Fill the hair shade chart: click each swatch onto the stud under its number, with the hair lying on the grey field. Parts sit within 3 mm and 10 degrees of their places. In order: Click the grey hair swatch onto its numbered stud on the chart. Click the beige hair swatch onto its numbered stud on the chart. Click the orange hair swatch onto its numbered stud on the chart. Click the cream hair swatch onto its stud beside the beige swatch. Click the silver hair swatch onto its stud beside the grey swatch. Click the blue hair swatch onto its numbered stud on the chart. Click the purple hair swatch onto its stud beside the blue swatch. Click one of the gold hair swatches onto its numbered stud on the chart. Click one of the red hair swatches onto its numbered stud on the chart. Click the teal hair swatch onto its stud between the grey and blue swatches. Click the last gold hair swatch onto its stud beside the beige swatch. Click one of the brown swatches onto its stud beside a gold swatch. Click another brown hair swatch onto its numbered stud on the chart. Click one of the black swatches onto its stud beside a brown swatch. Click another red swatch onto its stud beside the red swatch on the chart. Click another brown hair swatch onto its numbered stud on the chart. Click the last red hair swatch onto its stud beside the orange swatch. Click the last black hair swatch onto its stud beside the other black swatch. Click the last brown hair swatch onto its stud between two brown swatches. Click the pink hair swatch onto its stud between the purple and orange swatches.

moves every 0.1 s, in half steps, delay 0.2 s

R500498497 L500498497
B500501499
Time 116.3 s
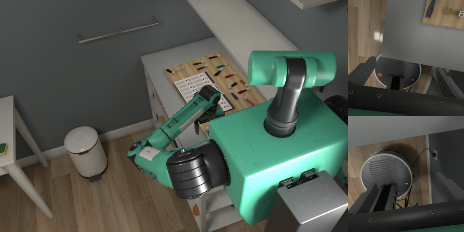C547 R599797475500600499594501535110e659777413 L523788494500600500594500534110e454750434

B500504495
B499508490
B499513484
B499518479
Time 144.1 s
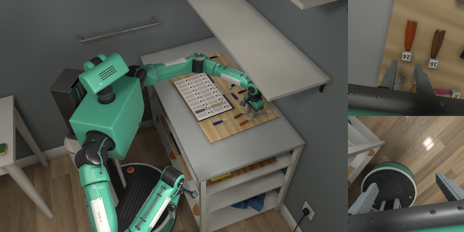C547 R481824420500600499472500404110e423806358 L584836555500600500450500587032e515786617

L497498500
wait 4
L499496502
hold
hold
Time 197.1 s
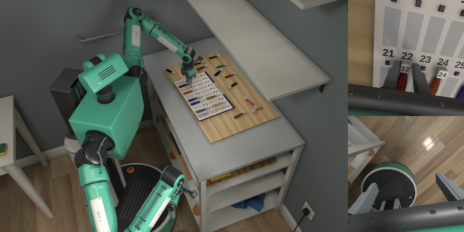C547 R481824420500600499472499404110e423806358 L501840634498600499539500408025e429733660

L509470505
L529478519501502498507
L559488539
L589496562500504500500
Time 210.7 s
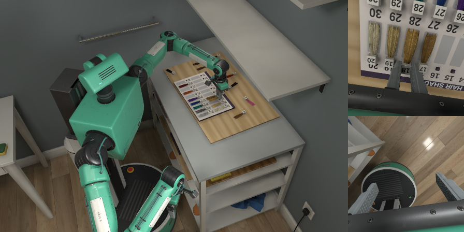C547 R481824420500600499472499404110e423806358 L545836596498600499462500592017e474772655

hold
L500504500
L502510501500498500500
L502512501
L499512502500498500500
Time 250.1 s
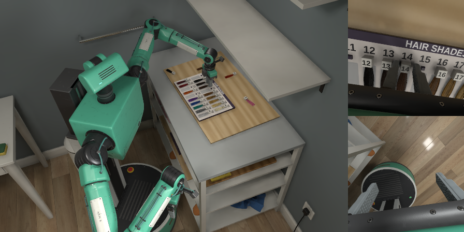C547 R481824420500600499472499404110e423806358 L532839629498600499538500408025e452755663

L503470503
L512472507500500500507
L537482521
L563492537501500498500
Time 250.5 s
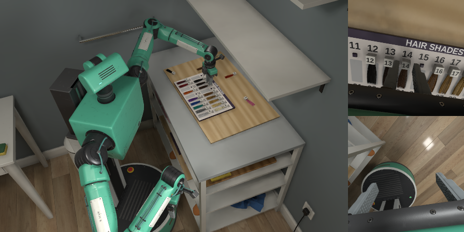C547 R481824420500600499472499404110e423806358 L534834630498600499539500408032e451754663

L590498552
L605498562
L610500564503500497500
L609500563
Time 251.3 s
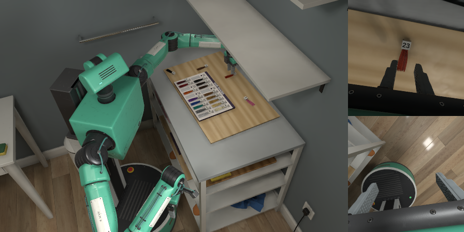C547 R481824420500600499472499404110e423806358 L573835653500600499539499408032e479774653

L506500505
hold
hold
hold
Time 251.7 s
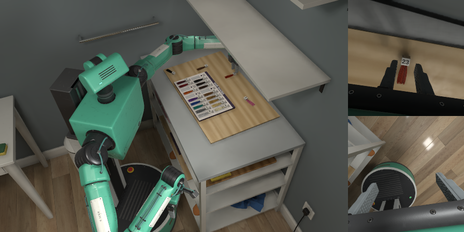C547 R481824420500600499472499404110e423806358 L576836654501600500538500408032e482776651

L499506502
L499516502500502500500
L498526499e510504495
L498530499
L498522499
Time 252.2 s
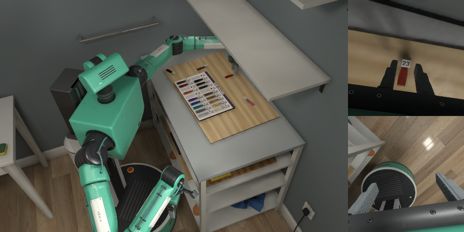C547 R481824420500600499472499404110e423806358 L576838655501600500538500407032e483777650

L498514499500500500468
hold
hold
hold
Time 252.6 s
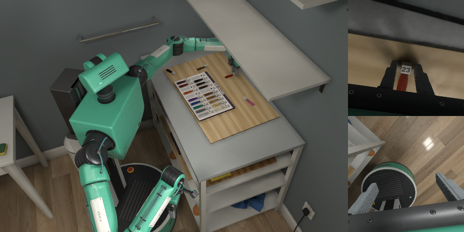C547 R481824420500600499472499404110e423806358 L576844655500600500538500407026e483777650

hold
L498494499
L498490499
L497476497
L496462499
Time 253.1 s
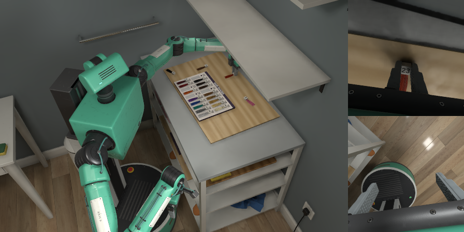C547 R481824420500600499472499404110e423806358 L577843655500600500538500407017e483777650

L490454497
L478454492
L447466482
L415482467
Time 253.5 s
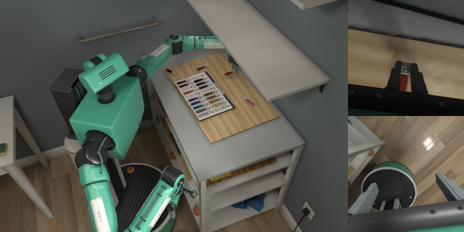C547 R481824420500600499472499404110e423806358 L575836654501600500538500407017e482776651

L383490456
L362496446500500503500
L350498442e396424530
L349498440497500503500e398426519
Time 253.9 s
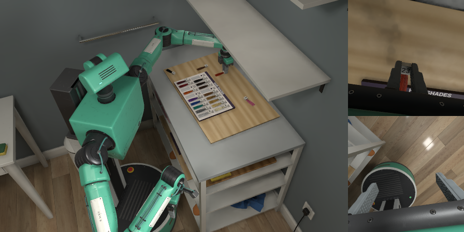C547 R481824420500600499472499404110e423806358 L552833645501600501538501407017e461761661

L350500442e400428510
L353504444e408434501
L372508450497500503500
L396512459
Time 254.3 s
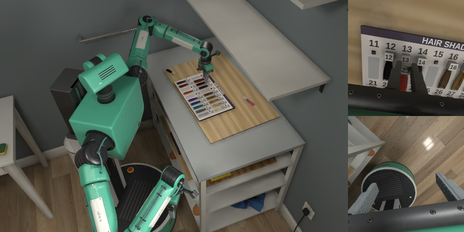C547 R481824420500600499472499404110e423806358 L520833633500600501538501407017e438746663

L434512476
L465510486
L487504494
hold
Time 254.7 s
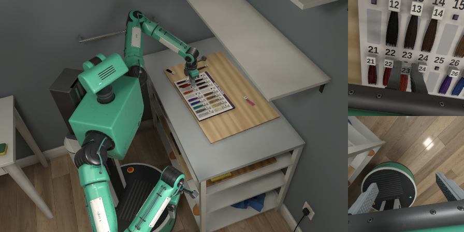C547 R481824420500600499472499404110e423806358 L505835627499600500538500407017e430739662

L497498500
hold
L497500500
L500506500500498500500
L502512501
L502514501
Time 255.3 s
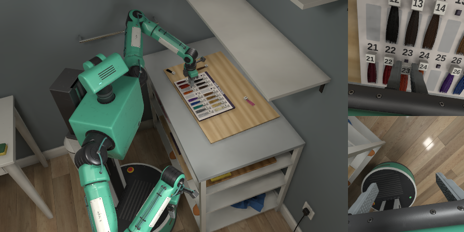C547 R481824420500600499472499404110e423806358 L505836627498600499538500407017e430739662

L498514499
L498516499
L497518500
L497522500
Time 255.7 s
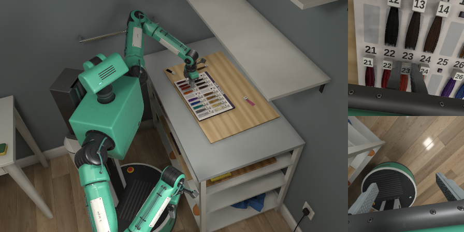C547 R481824420500600499472499404110e423806358 L505840627498600499539500408017e432740662

L497528500
L497530500
L497528500
L497518500
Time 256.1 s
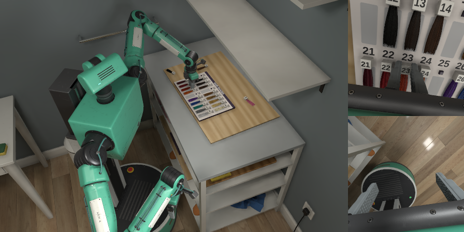C547 R481824420500600500472500404110e423806358 L505841627499600499539500408017e433740662

L497508500
L497500500
L497494500
L497492500
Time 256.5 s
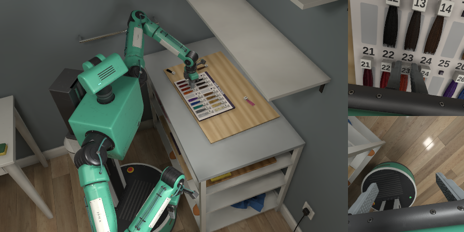C547 R481824420500600499472500404110e423806358 L505841627498600499539500408017e433740662

hold
hold
L497492500500500500510
L497492500500500500508
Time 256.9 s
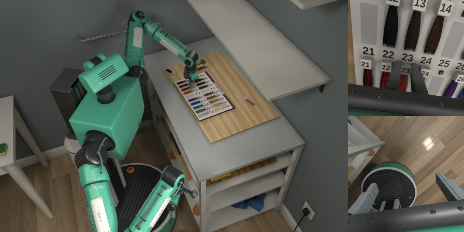C547 R481824420500600499472499404110e423806358 L505841627498600499539500408017e432740662

hold
hold
L498498499
L498488499
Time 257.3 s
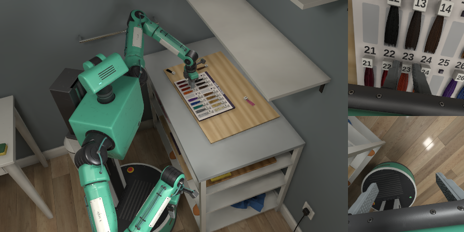C547 R481824420500600499472499404110e423806358 L505840627498600499539500408025e432739662

L497476500
L493470505500506500500e483498499
L487472512500514500507
L474482533501532498500
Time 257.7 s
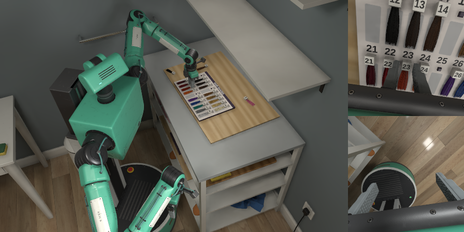C547 R481824420500600499472499404110e423806358 L505836627498600499537500407025e430739662

L458492559501552498500
L440498580501570498500
L431500594501584498500e423472480
L426500600501590498500e422482478
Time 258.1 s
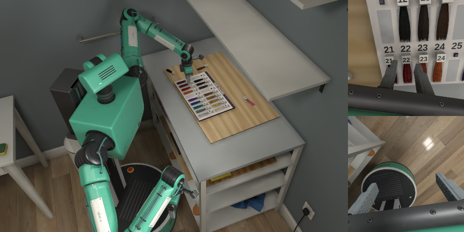C547 R481824420500600499472499404110e423806358 L496834639499600500502500400032e418733659

L427500598500590500500e426488479
L436504588502580501500e445500485
L450508568503564500500
L468510544501542498500
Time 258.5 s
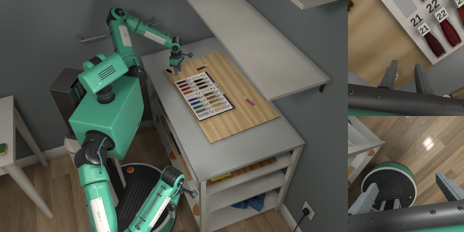C547 R481824420500600499472500404110e423806358 L482835659500600500442500418032e403730655

L482506521500522500500
L492502506
hold
hold
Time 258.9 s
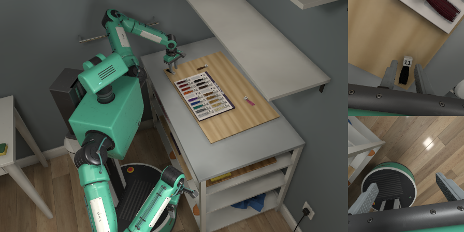C547 R481824420500600499472499404110e423806358 L477836665500600500427500432032e399731654

L498506496
L497516495
L498526496
L500528497
L498522499
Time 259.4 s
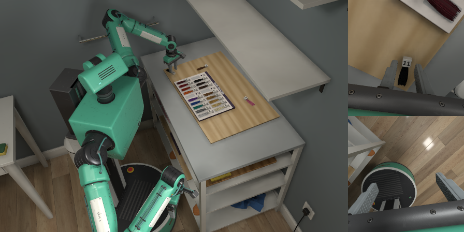C547 R481824420500600499472499404110e423806358 L477839665500600500427500432032e401732655

L498512499500500500468
hold
hold
L497498500
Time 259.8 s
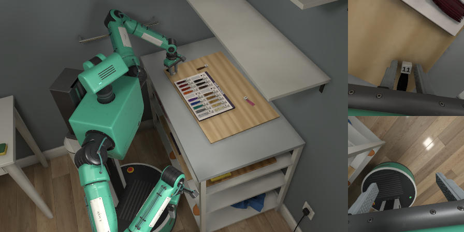C547 R481824420500600499472499404110e423806358 L477843665500600500427500432020e403733656

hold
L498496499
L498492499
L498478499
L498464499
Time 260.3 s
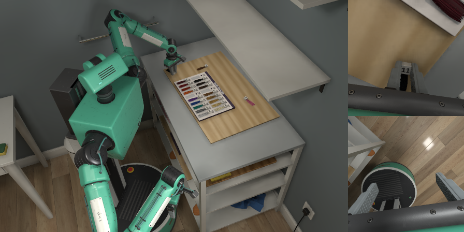C547 R481824420500600499472499404110e423806358 L477843665500600500427500432017e402733655

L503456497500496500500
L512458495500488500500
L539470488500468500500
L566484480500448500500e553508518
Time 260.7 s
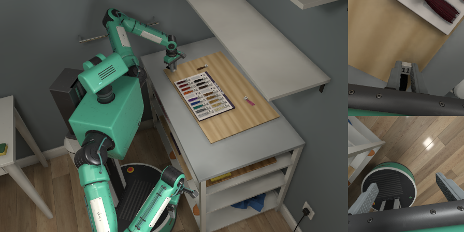C547 R481824420500600499472499404110e423806358 L478835664500600500430500429018e400730654

L593494474502428501500e579520527
L608498471502416501500e595528530
L614500468500412500500
L611500468500412500500
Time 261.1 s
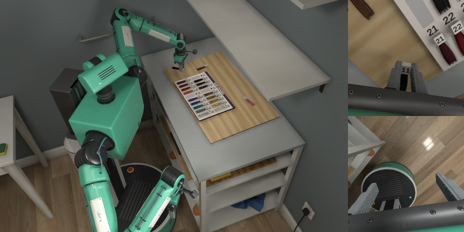C547 R481824420500600499472499404110e423806358 L497833659498600501472500404017e416734659

L597504472500422500500
L577510476500436500500
L548510483498458499500
L522506492498480499500
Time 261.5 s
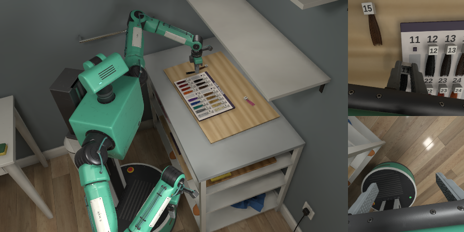C547 R481824420500600499472499404110e423806358 L519835654497600500529501404017e435742663

L507502498501492498500
hold
hold
hold
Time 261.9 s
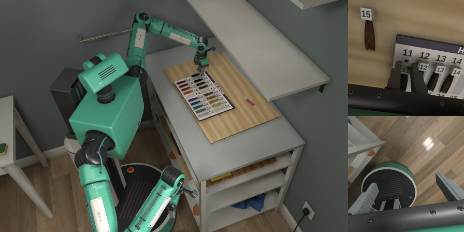C547 R481824420500600499472499404110e423806358 L522836653498600500538501408017e438744663

L498504499
L498510499
L498512499500498500500
L498512499
L497514500
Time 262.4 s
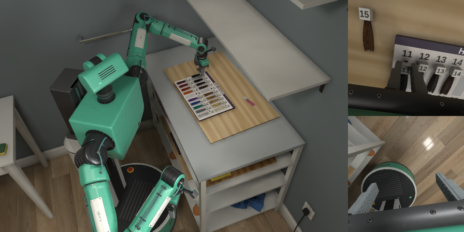C547 R481824420500600499472499404110e423806358 L522838653497600500538501408017e439744663

L497518500
L498522499
L498528499
L498530499
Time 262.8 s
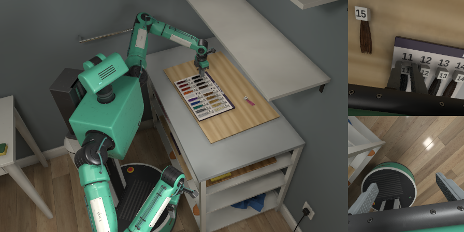C547 R481824420500600499472500404110e423806358 L522840653498600500539501408017e440745663

L498526499
L498516499
L498506499
L498498499
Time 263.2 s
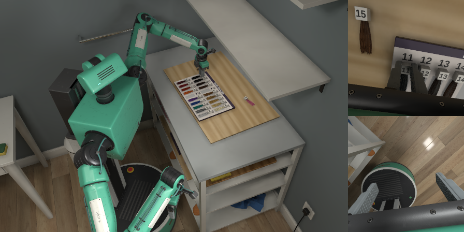C547 R481824420500600500472500404110e423806358 L522841653497600500539501408017e441745663

L498492499
hold
hold
hold
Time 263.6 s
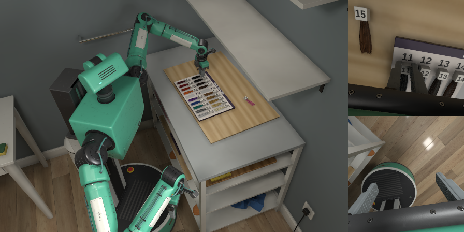C547 R481824420500600499472499404110e423806358 L522841653497600499539500408017e440745663

L498492499500500500510
L498492499500500500508
hold
L496498499
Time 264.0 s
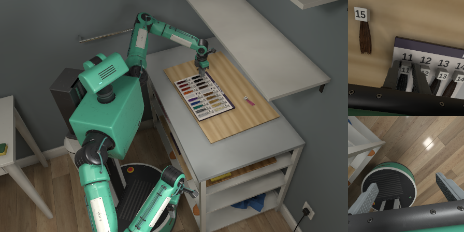C547 R481824420500600499472499404110e423806358 L522840653497600499539500408026e440745663

L497496500
L497486500
L499474502
L502470513e492502501
L511472530500500497507e496508502
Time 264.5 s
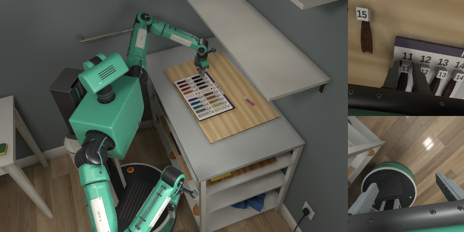C547 R481824420500600499472499404110e423806358 L522838653497600499539500408025e439744663

L519484555
L527494573500498497500
L529504580503498497500
L528508579503498497500
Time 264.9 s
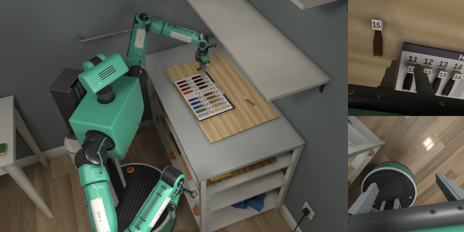C547 R481823420500600499472499404110e423806358 L525834660498600499539500408032e439745663

L521508562
L515504541501498498500
L506500521
L500498506
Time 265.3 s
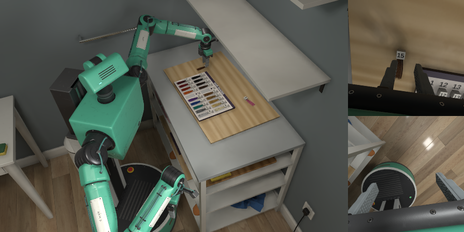C547 R481824420500600499472499404110e423806358 L531836676500600499540500408032e444749663

hold
hold
L498508499
L498518499501498498500
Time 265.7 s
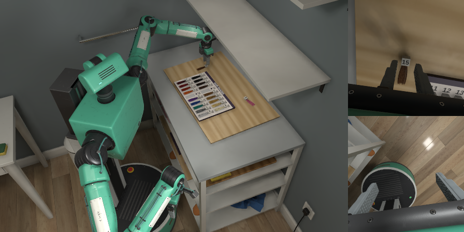C547 R481824420500600499472499404110e423806358 L532836679500600500541500409032e445750663

L496526499
L496528499
L498524499
L500514500500500500468
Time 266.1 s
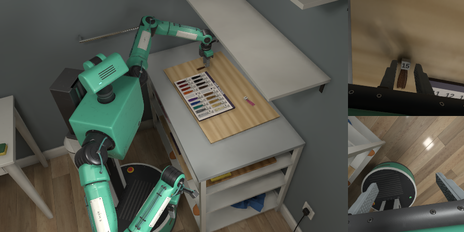C547 R481824420500600499472499404110e423806358 L532842679500600500542500409032e446751663

hold
hold
hold
hold
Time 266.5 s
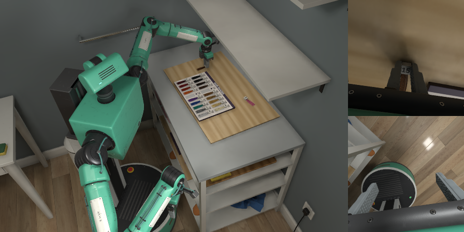C547 R481824420500600499472499404110e423806358 L532844679500600500542500409017e447751663

L497496497
L497490497
L497476500
L498462499
L498454490
L498456477
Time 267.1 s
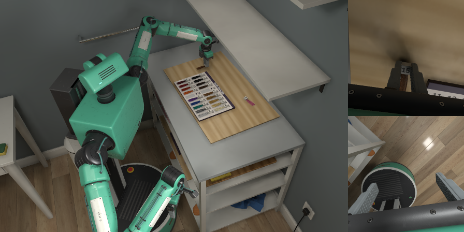C547 R481824420500600499472499404110e423806358 L532841679500600500542500409017e447751663

L501468446
L504482412499502502500
L507490377e504512501
L506496356499504502500e516518500
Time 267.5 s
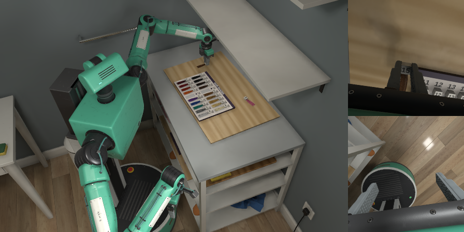C547 R481824420500600499472499404110e423806358 L533833668500600500541500409017e444748663

L507498346499504502500
L504502349
L503508366499502502500
L502510395
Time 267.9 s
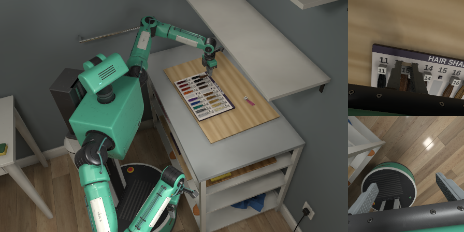C547 R481824420500600499472499404110e423806358 L535833636499600500539501408017e449753663

L501510433497502500500
L500508466
L499504489
L498500496
